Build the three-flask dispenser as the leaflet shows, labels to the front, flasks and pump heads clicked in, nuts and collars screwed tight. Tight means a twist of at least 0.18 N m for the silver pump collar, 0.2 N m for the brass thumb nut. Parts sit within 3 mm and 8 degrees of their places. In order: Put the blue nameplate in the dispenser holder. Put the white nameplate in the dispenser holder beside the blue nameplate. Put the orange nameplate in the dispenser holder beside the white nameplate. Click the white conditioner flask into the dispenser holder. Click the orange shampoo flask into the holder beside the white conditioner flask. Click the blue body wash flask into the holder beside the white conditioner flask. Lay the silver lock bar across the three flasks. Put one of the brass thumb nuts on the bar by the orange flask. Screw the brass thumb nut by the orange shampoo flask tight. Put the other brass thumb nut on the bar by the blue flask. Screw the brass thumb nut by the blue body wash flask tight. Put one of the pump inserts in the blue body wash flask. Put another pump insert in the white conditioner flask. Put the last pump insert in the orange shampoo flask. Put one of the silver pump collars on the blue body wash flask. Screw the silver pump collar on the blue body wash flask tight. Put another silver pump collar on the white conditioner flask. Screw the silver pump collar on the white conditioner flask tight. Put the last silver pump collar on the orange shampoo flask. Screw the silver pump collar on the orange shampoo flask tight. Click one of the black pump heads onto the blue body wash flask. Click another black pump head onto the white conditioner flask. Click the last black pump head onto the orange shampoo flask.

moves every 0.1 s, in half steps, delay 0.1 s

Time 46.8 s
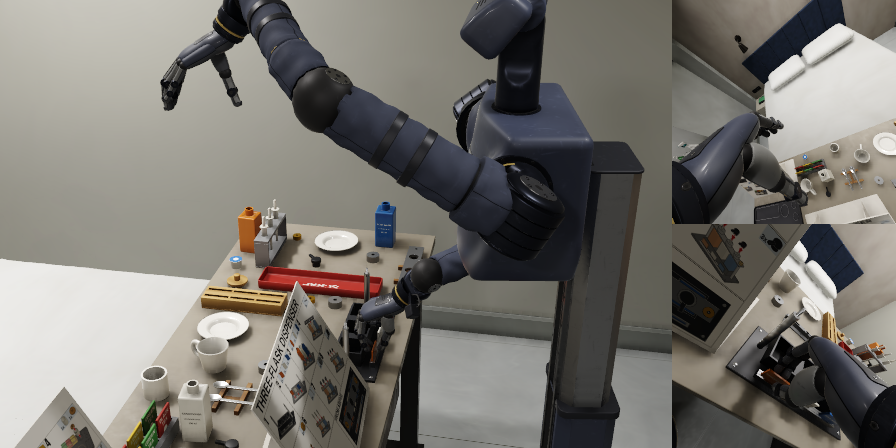C526 R517780667496600508402494520012t515533625i524561626m507559625r490541560l478541555e616705678 L440623632500600500600500495096t515512623i521394624m504394625r487393622l472396602e495600560

R500480500m498504501r500499505l500500502
R500460500r500500502e504488519
R497436500m500499500r500500501e506484526
R496420499l501500501e506484526
R493412496m501498500e502488525
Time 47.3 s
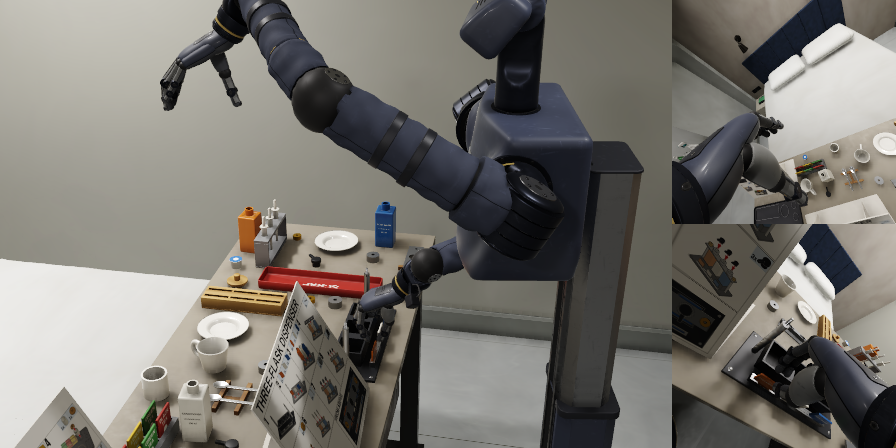C526 R517772667495600508402494520013t515533625i524560625m505563625r490540565l478540558e617702682 L439623632500600500600500495096t515512623i521394624m504394625r487393622l472396602e495600560

R485412496e491494523
R475416495l500499501e478506520
R467420493e463518516
R457426489
R445434488t500496500i500504500m500504500l501500500
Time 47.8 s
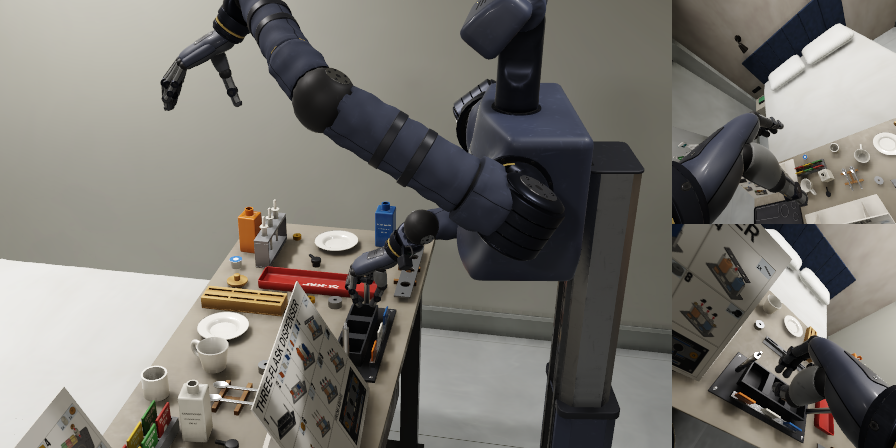C526 R512749666495600508402494520012t515533625i524561625m506561625r490540566l478539559e614702687 L440623632500600500600500495096t515512623i521394624m504394625r487393622l472396602e495600560

R432444484501494498500t500487500i500513500m500512500
R420454480500488500500t500487500i500513501m500513500
R404468477498480499500i500509500
R391478474497474497500
R386490474497474497500i500501500
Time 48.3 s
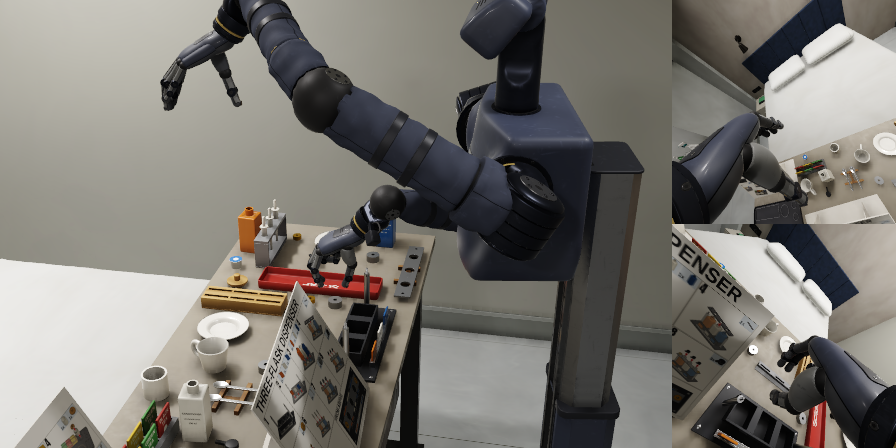C526 R492735661496600507401495512037t515521625i524573626m506573625r490540566l479539559e588713688 L440623632500600500600500495096t515512623i521394624m504394625r487393622l472396602e495600560

R384502473497478500500
R383508472497480500500
R384510470497480500500
R384512470497480500500
R388514465497478500500
